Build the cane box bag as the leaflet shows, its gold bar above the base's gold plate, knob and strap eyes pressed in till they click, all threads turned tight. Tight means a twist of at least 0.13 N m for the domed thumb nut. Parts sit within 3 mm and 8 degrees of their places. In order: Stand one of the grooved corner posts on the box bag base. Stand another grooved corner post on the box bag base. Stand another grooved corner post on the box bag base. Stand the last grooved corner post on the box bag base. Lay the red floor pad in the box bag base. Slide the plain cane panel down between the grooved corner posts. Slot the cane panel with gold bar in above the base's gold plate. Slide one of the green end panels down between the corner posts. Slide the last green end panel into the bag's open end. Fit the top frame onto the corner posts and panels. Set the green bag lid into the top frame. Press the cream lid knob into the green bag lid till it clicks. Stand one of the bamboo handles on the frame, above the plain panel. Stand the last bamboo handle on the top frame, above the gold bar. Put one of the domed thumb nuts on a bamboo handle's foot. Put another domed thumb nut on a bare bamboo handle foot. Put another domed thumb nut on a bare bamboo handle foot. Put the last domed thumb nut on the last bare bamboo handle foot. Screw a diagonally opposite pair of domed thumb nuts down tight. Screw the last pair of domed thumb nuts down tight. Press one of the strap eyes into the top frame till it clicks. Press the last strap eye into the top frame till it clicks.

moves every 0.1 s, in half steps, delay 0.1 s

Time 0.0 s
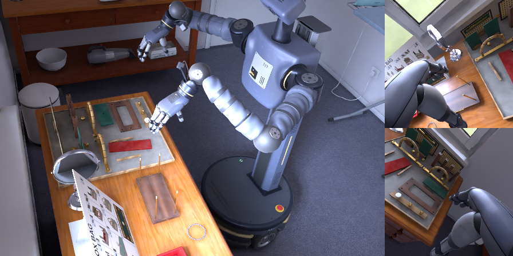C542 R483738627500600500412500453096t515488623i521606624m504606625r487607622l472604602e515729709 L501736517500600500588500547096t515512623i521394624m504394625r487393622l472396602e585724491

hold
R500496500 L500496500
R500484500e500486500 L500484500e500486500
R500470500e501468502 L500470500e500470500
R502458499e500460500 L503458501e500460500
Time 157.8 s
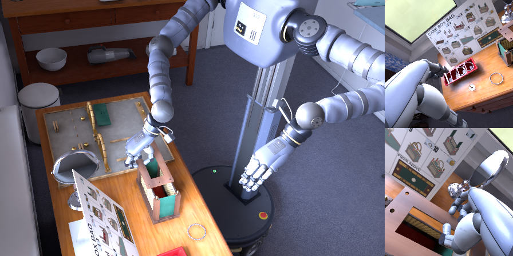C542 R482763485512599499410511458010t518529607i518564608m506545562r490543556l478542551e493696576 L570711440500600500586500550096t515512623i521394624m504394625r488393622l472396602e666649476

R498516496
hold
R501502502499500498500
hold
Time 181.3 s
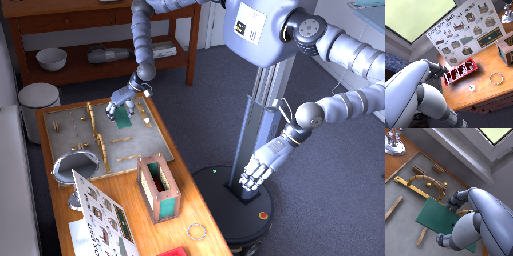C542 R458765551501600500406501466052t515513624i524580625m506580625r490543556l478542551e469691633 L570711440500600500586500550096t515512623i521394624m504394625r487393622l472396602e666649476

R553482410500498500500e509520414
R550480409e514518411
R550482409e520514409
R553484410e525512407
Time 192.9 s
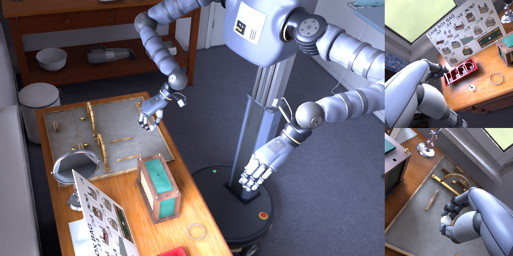C542 R487766541500600500408500462013t515532624i525559626m506561625r490543556l478542551e474699620 L570711440500600500586500550096t515512623i521394624m504394625r487393622l472396602e666649476

R520462398i498493497e516500406
R520464398e521496406
R519466396e528494408
R519466396e534488407
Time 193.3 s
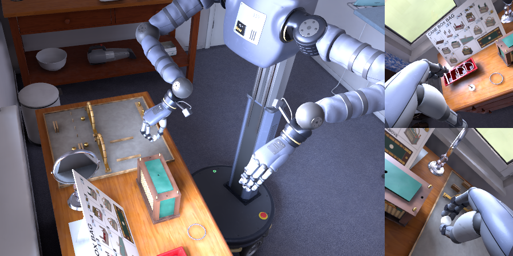C542 R491758518500600500408500462013t515532625i524559625m506561625r490543556l478542551e478699599 L570711440500600500586500550096t515512623i521394624m504394625r487393622l472396602e666649476

R521474396e539486409
R520480394e548484408
R519492396
R517506403
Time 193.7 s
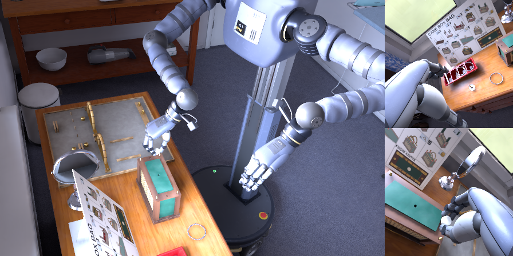C542 R495754495500600501408500462013t515532625i524559625m506561625r490543556l478542551e489695579 L570711440500600500586500550096t515512623i521394624m504394625r487393622l472396602e666649476

R515524433
R507534465
R502528488
hold
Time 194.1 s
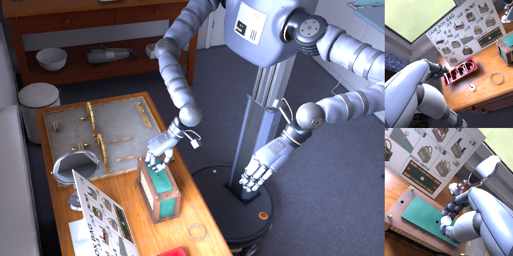C542 R498760484500600501408500462013t515532625i524559625m506561625r490543556l478542551e498696571 L570711440500600500586500550096t515512623i521394624m504394625r487393622l472396602e666649476

R498502501
hold
hold
R499504498
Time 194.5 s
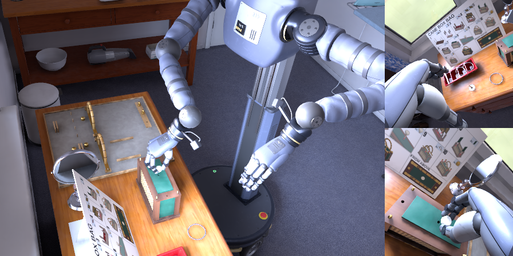C542 R497760484500600500408500462013t515532625i524559625m506561625r490543556l478542551e498696571 L570711440500600500586500550096t515512623i521394624m504394625r487393622l472396602e666649476

R498510496
R500510496t500512496m500495498
R501506497
R502504499
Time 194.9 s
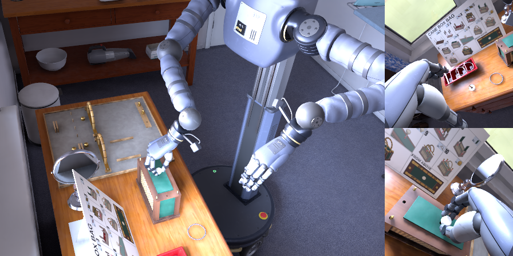C542 R497762484500600500408500462013t515532624i524559625m506561625r490543556l478542551e500696570 L570711440500600500586500550096t515512623i521394624m504394625r487393622l472396602e666649476

R500504500
hold
R498504501
R500506500
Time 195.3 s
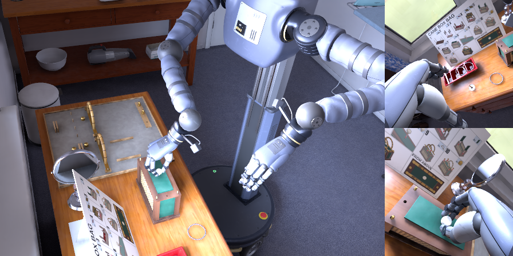C542 R497763483500600500408500462013t515532624i524559625m506561625r490543556l478542551e500697570 L570711440500600500586500550096t515512623i521394624m504394625r487393622l472396602e666649476

R500508500
hold
hold
R501502502
R501506502t502518494i498491497m500492497
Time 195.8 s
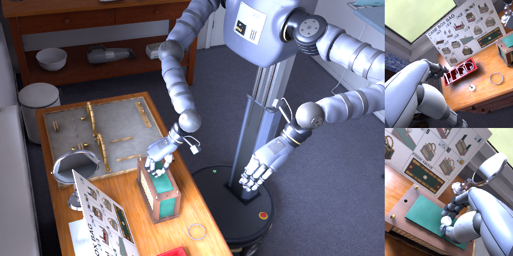C542 R497764483500600500408500462013t515532624i524559625m506561625r490543556l478542551e501697570 L570711440500600500586500550096t515512623i521394624m504394625r487393622l472396602e666649476

R499508503t503522492i498489496m500490496
R499510503
R498512501
R500514500
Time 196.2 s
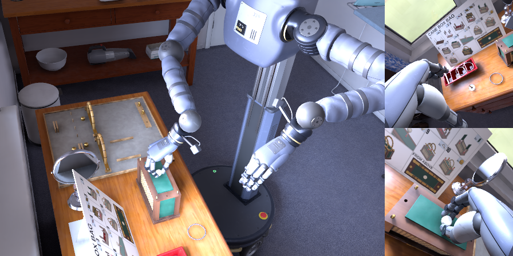C542 R498764483500600500408500462012t515533624i524559625m506561625r490543556l478542551e501697570 L570711440500600500586500550096t515512623i521394624m504394625r487393622l472396602e666649476

R500516500
R498518501
R499520503
R498522501
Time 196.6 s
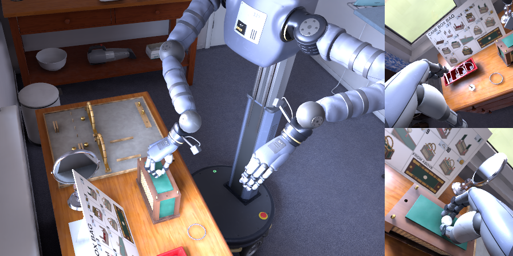C542 R498764483500600500408499462012t515532624i524558625m506561625r490543556l478542551e501697570 L570711440500600499586500550096t515512623i521394624m504394625r487393622l472396602e666649476

R498524501
hold
R499524503
hold
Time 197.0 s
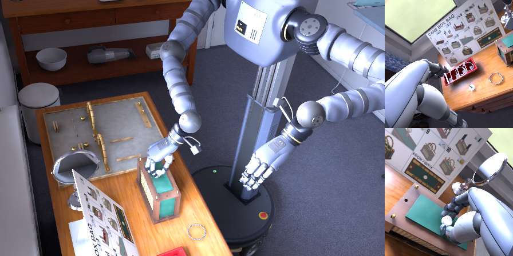C542 R498765483499600499408499462012t515532624i524558625m506561624r490543556l478542551e502697570 L571711440500600499586501550096t515512623i521394624m504394625r487393622l472396602e666649476

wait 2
R498514501t501511497i499495498m500495498
R498504501t500499500i500499500m500499500e495494498
R498502501t500498500i500501500m500501500
R501500502t500498500i500503500m500503500
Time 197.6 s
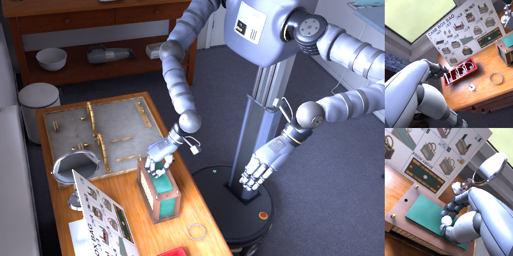C542 R497764483500600500408500462015t515530624i525559625m506561625r490543556l478542551e501697570 L570711440500600500586500550096t515512623i521394624m504394625r487393622l472396602e666649476

R501486502t500497500i500504500m500504500
R497468503t500493500i500510500m500508500r500499502l500499501
R479464518r500496503l500500503
R458474535i499506500r500498506l500499503
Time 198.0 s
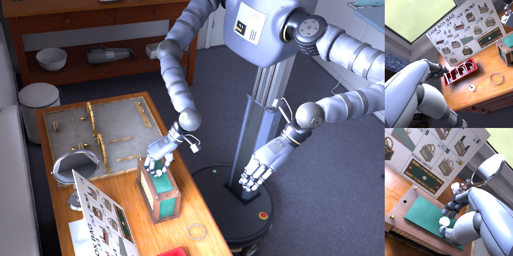C542 R497760484500600500408500462027t515525624i525567625m506568625r490542557l478542552e497695571 L570711440500600500586500550096t515512623i521394624m504394625r487393622l472396602e666649476

R437486551r500499504l501498506
R426496560r500500503e437496562
R422502566r500500502l500500503e440494567
R424506565r500500502l500500502e447494568
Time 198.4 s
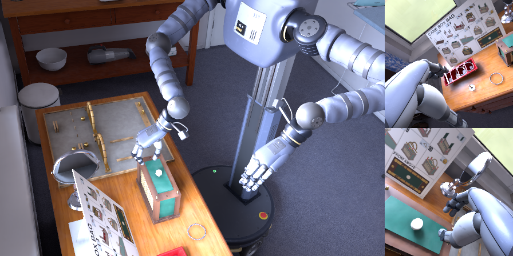C542 R483758495500600500408500462033t515523624i524570625m506570625r490540562l479540558e484695585 L570711440500600500586500550096t515512623i521394624m504394625r487393622l472396602e666649476

R424508565r500500502
R424510565r500500502
R424512565r500500502
R424514565e469490565
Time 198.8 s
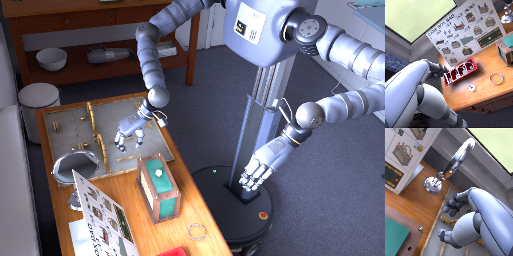C542 R466759510500600500408500462033t515522624i524570625m506570625r490540565l478540559e475694600 L570711440500600500586500550096t515512623i521394624m504394625r487393622l472396602e666649476

R424516565e472486562
R423518563e478490560
R426520562e482494555
R429524558e486494549
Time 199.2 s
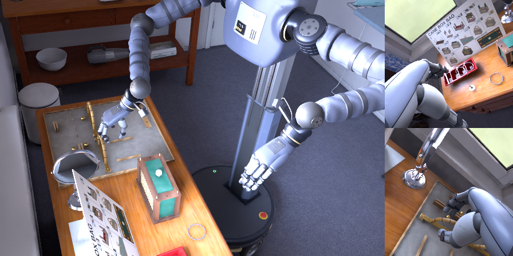C542 R450763524500600500408500462033t515522624i524570625m506570625r490540566l478540559e470692613 L570711440500600500586500550096t515512623i521394624m504394625r487393622l472396602e666649476

R444528548
R464528533
R481516517
hold
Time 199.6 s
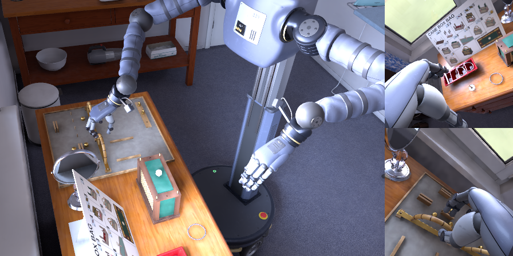C542 R439769533500600500408500462033t515522624i524570625m506570625r490540566l478540559e469692619 L570711440500600500586500550096t515512623i521394624m504394625r487393622l472396602e666649476

R500500500
hold
R500504500
R500514500
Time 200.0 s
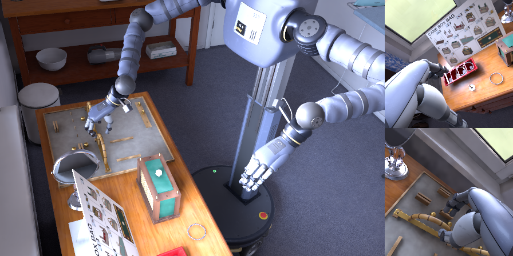C542 R439769533500600500408500462033t515522624i524570625m506570625r490540566l478540559e469692619 L570711440500600500586500550096t515512623i521394624m504394625r487393622l472396602e666649476

R502524499
R503528501
R500524500
R500514500
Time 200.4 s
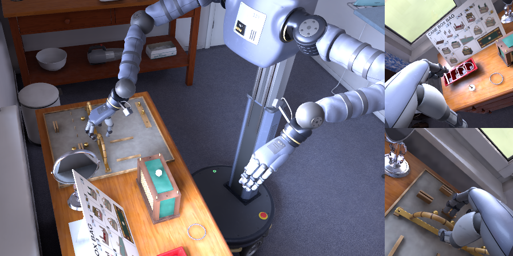C542 R439774533500600500408500462033t515522624i524570625m506570625r490540566l478540559e471695617 L570711440500600500586500550096t515512623i521394624m504394625r487393622l472396602e666649476

hold
hold
hold
Rt500505500i500496500m500496500
hold
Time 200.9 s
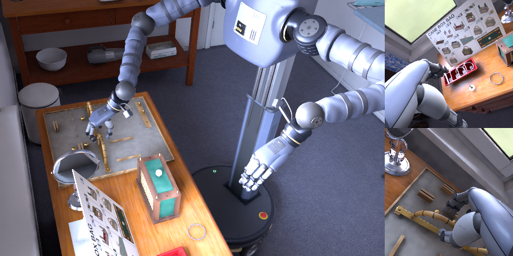C542 R439775533500600500408500462033t515523624i524570625m506570625r490540566l478540559e471695617 L570711440500600500586500550096t515512623i521394624m504394625r487393622l472396602e666649476

Ri500496500m500496500
Rt500504500i500496500m500496500
Ri500496500
Rt500504500i500496500m500496500
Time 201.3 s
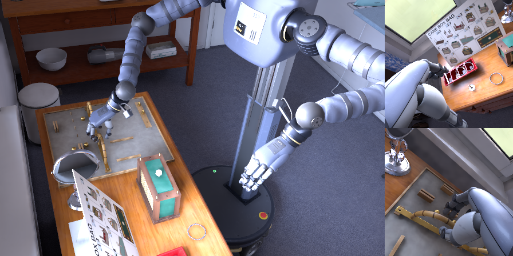C542 R439775533500600500408500462021t515529624i524564625m506565625r490540566l478540559e471695617 L570711440500600500586500550096t515512623i521394624m504394625r487393622l472396602e666649476

Rt500504500i500496500m500496500
Rt500504500i500496500m500496500
Rt500504500i500496500m500496500
Rt500504500i500496500m500496500
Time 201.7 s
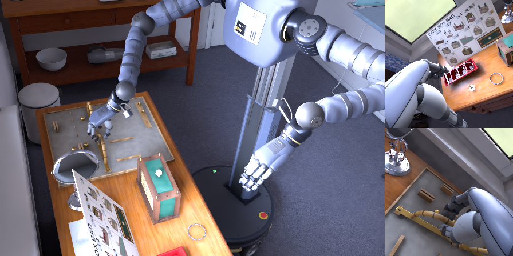C542 R439775533500600500408500462011t515533624i524559625m506560625r490540566l478540559e471695617 L570711440500600500586500550096t515512623i521394624m504394625r487393622l472396602e666649476

Rt500499500i500495500m500496500
Rt500502499i500499500m500500499
Rt501508498i499499499m500499499r500500499l501500499
Rt501511497i499499499m500499499r500500497l501500497
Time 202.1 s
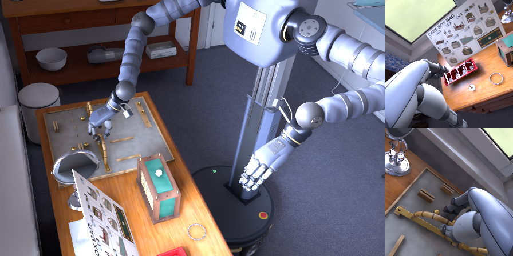C542 R439775533500600500408500462010t515533624i524557626m506558625r490540566l478540559e471695617 L570711440500600500586500550096t515512623i521394624m504394625r487393622l472396602e666649476

Ri499497498
Rt501507498i499495499m500496499r500500497l500500497
Ri499495498r500500497
Rl500500498
